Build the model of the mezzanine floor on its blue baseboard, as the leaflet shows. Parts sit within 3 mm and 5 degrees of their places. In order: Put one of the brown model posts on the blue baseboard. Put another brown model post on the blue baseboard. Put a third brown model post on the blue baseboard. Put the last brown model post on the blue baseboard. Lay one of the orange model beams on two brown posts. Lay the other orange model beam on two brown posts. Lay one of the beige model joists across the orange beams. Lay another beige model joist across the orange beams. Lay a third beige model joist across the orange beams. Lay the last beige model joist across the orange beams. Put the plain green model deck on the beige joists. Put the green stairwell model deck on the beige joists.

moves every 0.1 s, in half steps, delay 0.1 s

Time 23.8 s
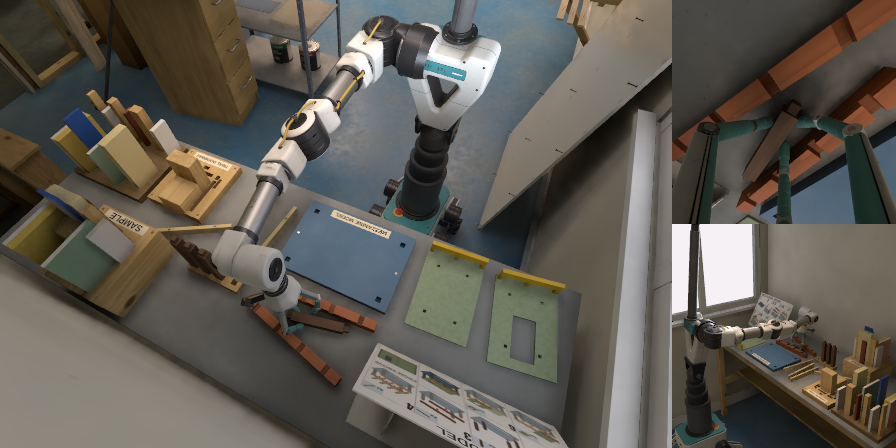C559 R469731317517598495525501597031t500476700i519511700m482511700e477659409

R503498503m505496500
Rm505496500
Rm506496499
Rm506495499
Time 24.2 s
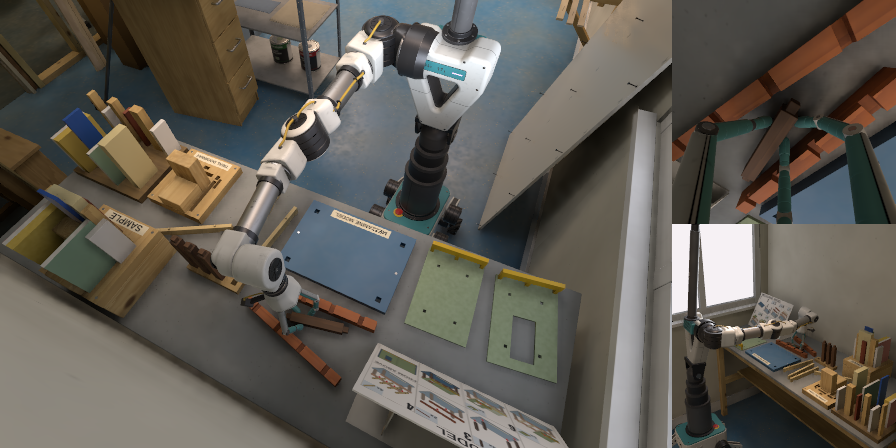C559 R469731317517598495525501597030t500475700i519511700m486509701e477659409

Rm506495499
Rm506495499
Rm506495499
Rm506495499
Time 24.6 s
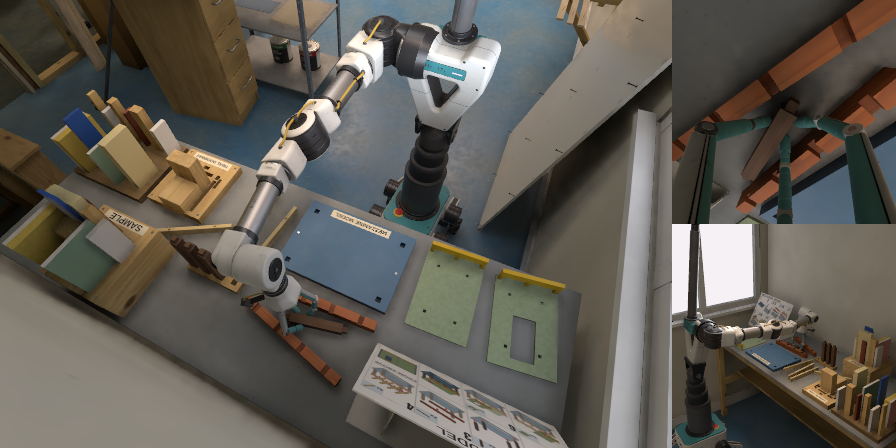C559 R469731317517598495525501597027t500473700i519511700m491507701e477659408

Rm506494499
Rt500503499i498498499m503496498
Rt500509497i491494497m509492495
Rt500515495i484490494m516488491
Rt500518495i483490494m519485490
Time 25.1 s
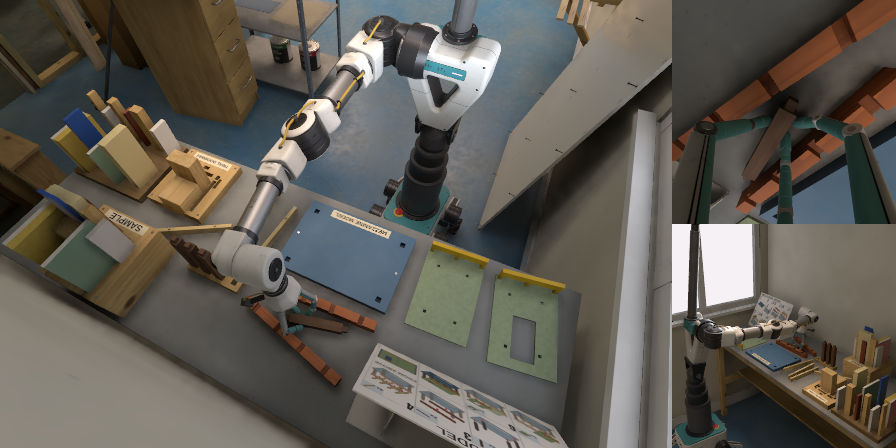C559 R469731317517598495525501597023t500474700i516509699m494507700e477659408

Ri490493496m514484492
Rm510485494
Rm510484494
hold
hold
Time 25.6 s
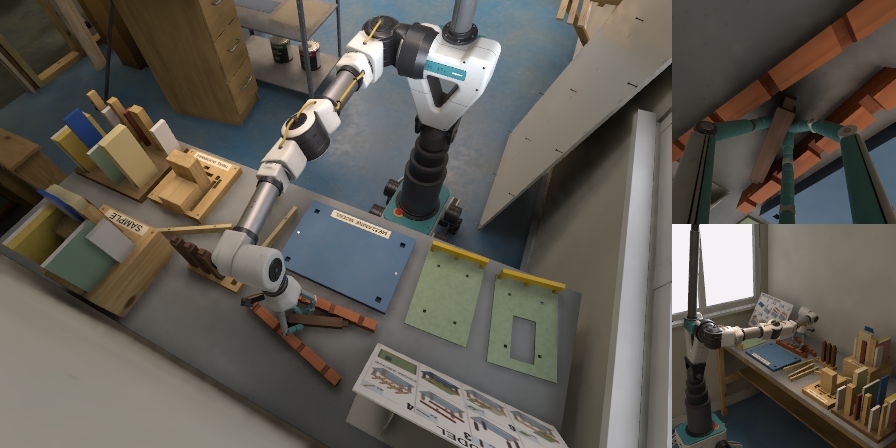C559 R469731317517598495525501597016t500475699i510506697m500507698e477659408

R505482504i492493496m509483493
R505464504
R505434504
R506408507m508482493
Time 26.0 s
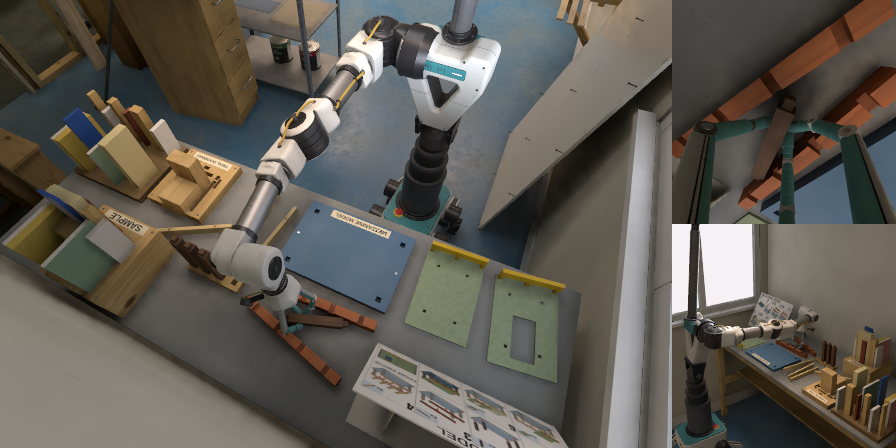C559 R469727317517598495525501597016t500475699i509506696m500507698e476658409

R508380512i493492497
R512362517
R516350523m507481493
R520346524
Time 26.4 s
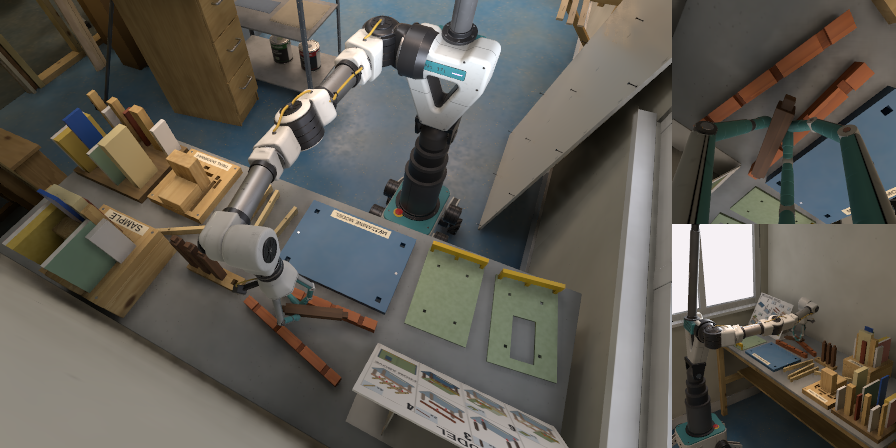C559 R470707319517598495525501597016t500475699i510505697m500506698e474649410

R522348528
R524350529502498501500
R531352529501492507500i494493498m506481494
R533358528501486516500
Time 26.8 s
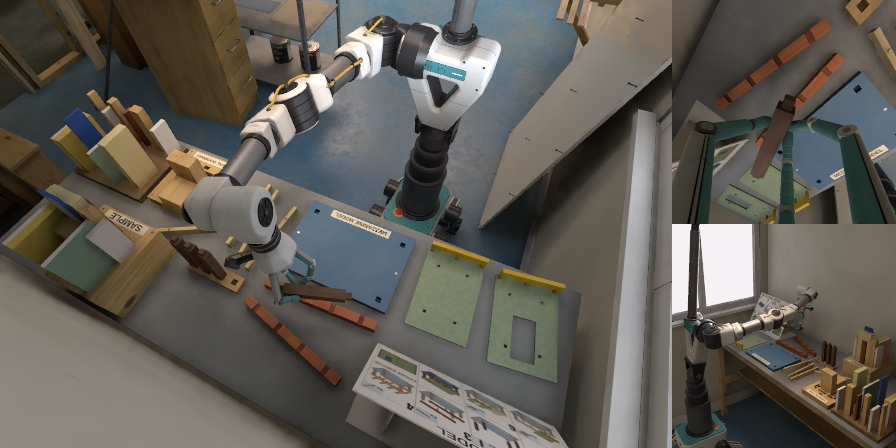C559 R473684322516599495524501597015t500474699i510505697m500506698e473637412

R538366528501478527500
R540376527501474536500
R540384527500470539500t500518495i495493497m506480494
R542390528499470541500
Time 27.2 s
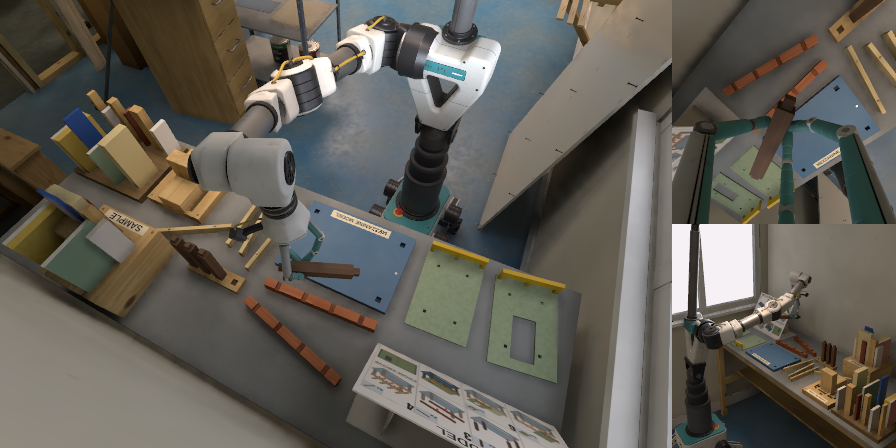C559 R478664326500600497511503599015t500474699i509505697m499506698e477624412

R547396528496468542500e519426520
R549402527494468541500e515420529
R555408529492468541500e514412537
R558414531491468540500e513410543
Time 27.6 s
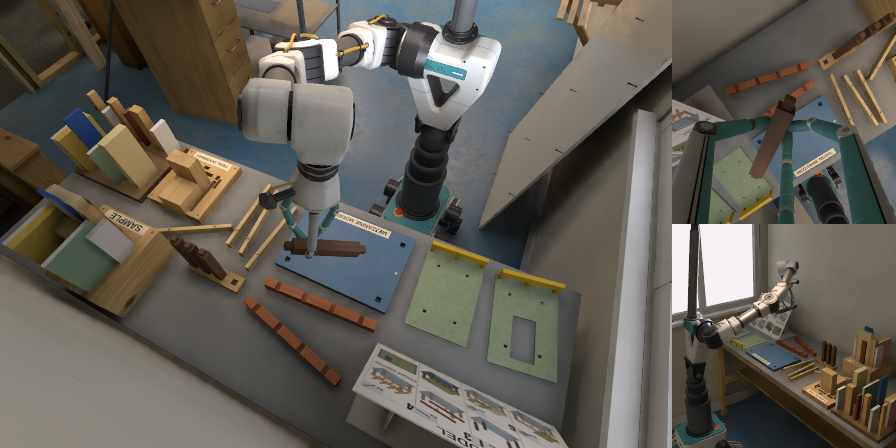C559 R483649330481598493494506600015t500474699i509505697m499506699e479615415

R568428529489468539500e516412547
R577442529487468538500e520412549
R587472526485470537500i496493498m505481494e518428543
R589504521484470535500e512450532
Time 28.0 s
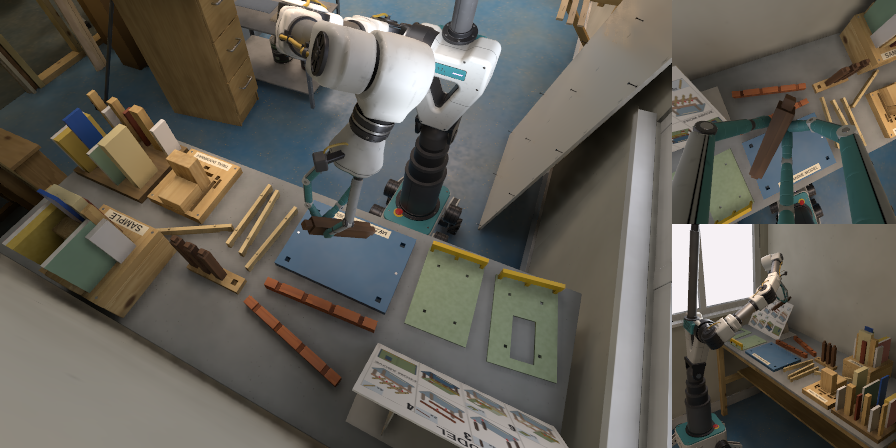C559 R493637334460589480473509596015t500474699i509505697m499506699e483597424

R585540512482468534500
R574562505481468533500
R565578503478468534500
R556586503476468533500i497492497
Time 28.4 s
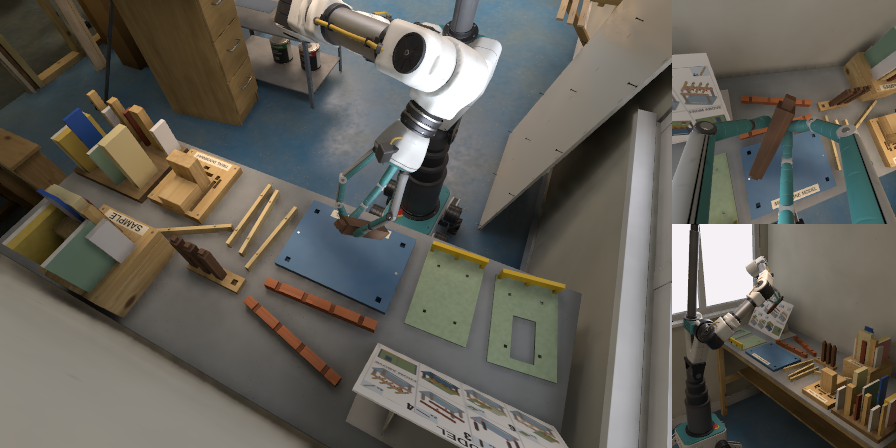C559 R504643334449579466457511590015t500474699i510505697m499506699e483594426

R550592501474468532500
R544596500475468530500
R538600500473468530500
R534602498471468529500
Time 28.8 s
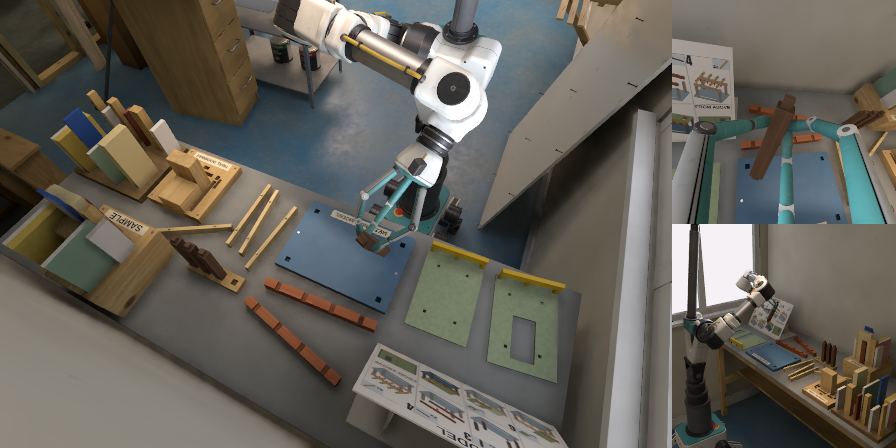C559 R511659332444561444438514577016t500474699i510505697m500506698e483595425

R529606498470468528500
R525608498470468526500
R522612499469468525500
R520616500468468523500e525554450
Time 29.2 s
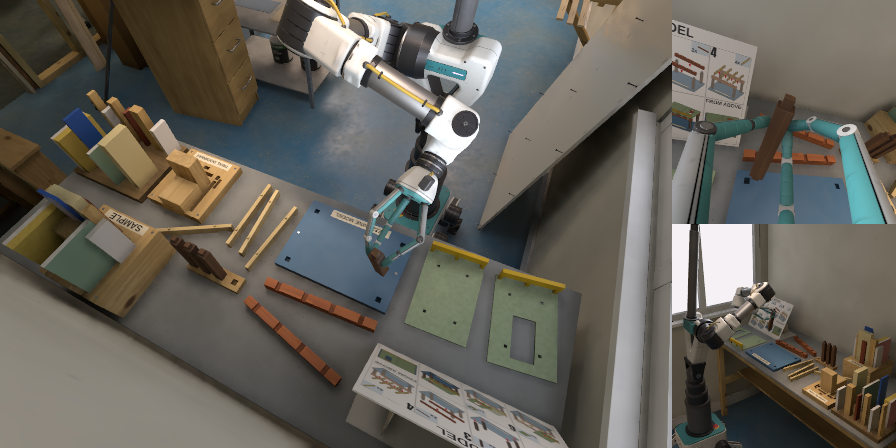C559 R515675330447541426424515563016t500474699i510504697m500506698e485600420

R515616500467468520500
R513614501469470519500
R510598502476476513500t500519494i497491498m504482495
R508578502483484508500
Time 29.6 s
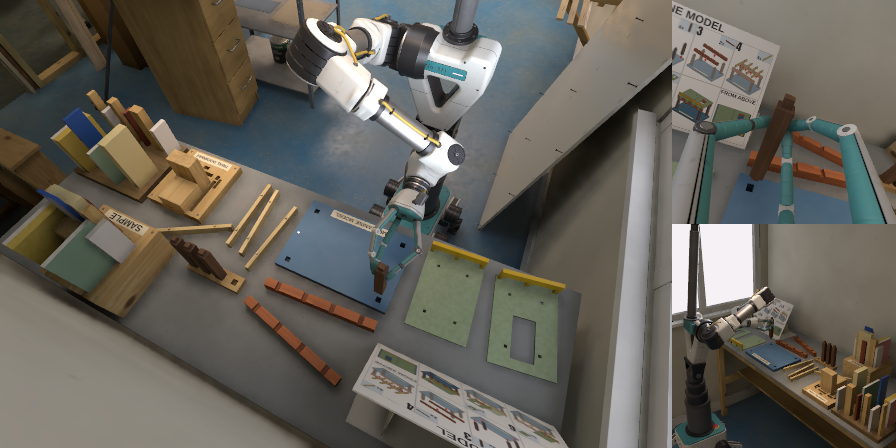C559 R517692329457522413413515547016t500474699i510504697m500506698e489611411

R505548502
hold
R504506502499500502500
hold
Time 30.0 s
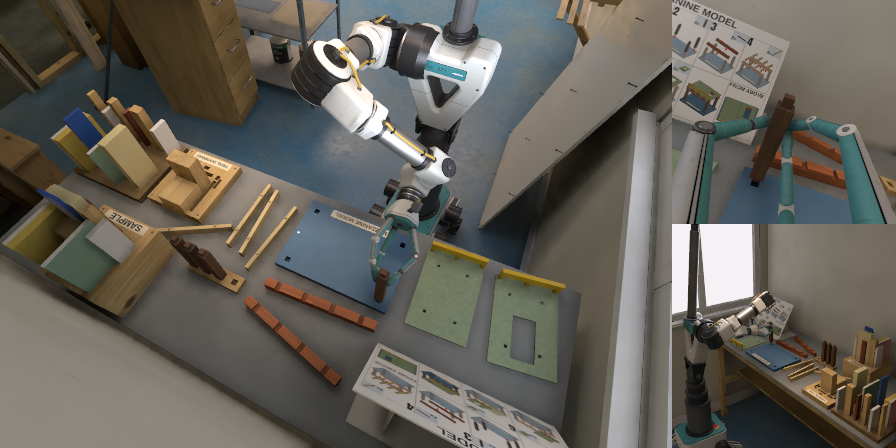C559 R518698329460518410411516543016t500474699i510504697m500505698e490616408

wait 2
R502498501
hold
R501498498
hold
R501498498
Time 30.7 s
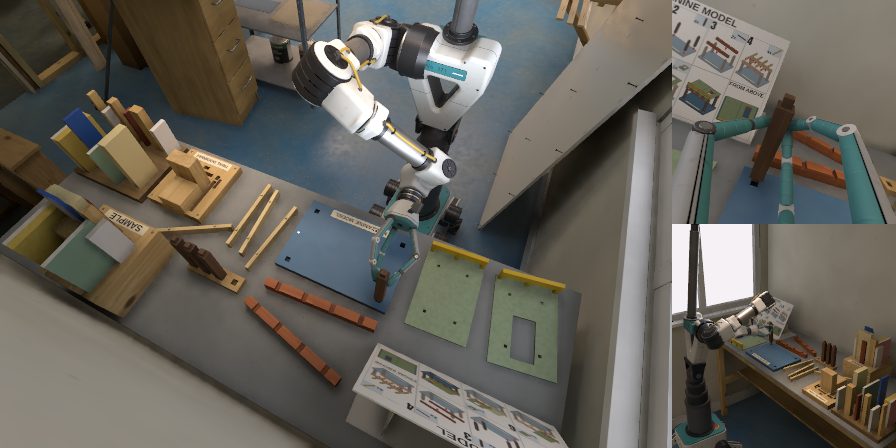C559 R518698329459518411411515544016t500474699i510504697m500505698e490617408

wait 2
R502498501
R501500503
R501504503
R503506503
